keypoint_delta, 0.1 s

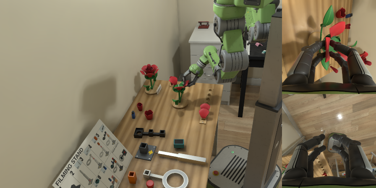R 674 832 1732, 0 100 0, 83 0 -56, 18, tips 18 -17 147, 18 17 147, -18 17 147, -18 -17 147. L 173 914 1397, -64 76 -5, -75 -61 27, 0, tips 18 7 145, 18 -7 146, -18 -7 146, -18 6 146. Base. Camera 1094, -8 56 82, 99 14 0

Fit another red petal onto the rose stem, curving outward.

R500500500497500502504500497i500500500m500500500r500500500 L500502499500500501500500501t500479488i500530481m500531481r500469480 B500500500
